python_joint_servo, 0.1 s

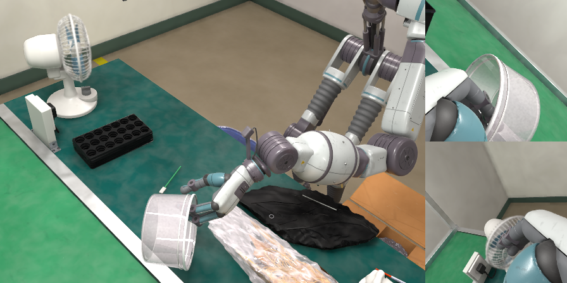R joints 21 112 16 132 -124 66 -19, 683 -407 423, 74 32 -60, 24 -95 -20, 119, tips 21 -14 152, 30 130 154, 6 130 155. L joints 65 15 -26 88 22 -53 93, 949 37 116, 42 -79 -44, -79 -56 26, 25, tips 22 -35 153, 30 -80 155, 6 -80 154. Torso joints 399. Camera 1494 545 961, -59 -47 -66, -67 74 6
right.servo_j([0.361, 1.960, 0.271, 2.301, -2.169, 1.156, -0.323])
right.gripper.move(0.119)
right.move_thumb(0.021, -0.014, 0.152)
right.move_index(0.030, 0.130, 0.154)
right.move_middle(0.006, 0.130, 0.155)
left.servo_j([1.128, 0.268, -0.450, 1.530, 0.386, -0.929, 1.627])
left.gripper.move(0.025)
left.move_thumb(0.022, -0.035, 0.153)
left.move_index(0.030, -0.080, 0.155)
left.move_middle(0.006, -0.080, 0.154)
torso.move(0.399)

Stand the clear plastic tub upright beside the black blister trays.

left.gripper.move(0.022)
left.move_thumb(0.022, -0.037, 0.153)
left.move_index(0.030, -0.077, 0.155)
left.move_middle(0.006, -0.077, 0.154)
